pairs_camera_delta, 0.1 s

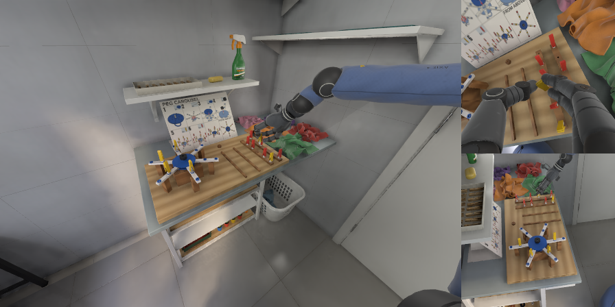R 151 -91 774, -42 35 84, 91 18 38, 12, tips 0 -12 174, 15 15 175, -15 30 178. Base. Head -10 35. Camera 516, 0 -82 -58

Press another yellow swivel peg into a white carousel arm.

position x=+0 y=+14 z=+10 rotation rx=+0.4 ry=-0.3 rz=+0.4 grip=-12 thumb thumb_x=+0 thumb_y=+9 thumb_z=-4 index index_x=+0 index_y=-13 index_z=-5 middle middle_x=+0 middle_y=+0 middle_z=+0 | base forward=+0 left=+0 turn_left=+0.0 | head pan=+0.1 tilt=+0.1
